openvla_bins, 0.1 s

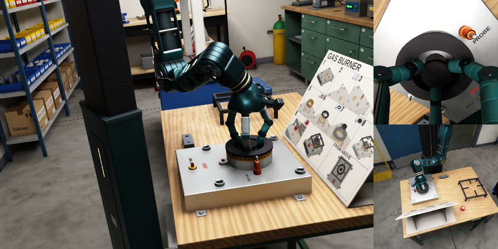R 162 46 969, 11 92 37, -96 20 -22, 42, tips 0 -29 152, 25 15 152, -26 15 152. Base. Camera 523, -11 -92 -37

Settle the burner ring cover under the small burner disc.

128 127 128 128 128 128 47 128 124 130 132 131 130 123 131 130 128 128 128
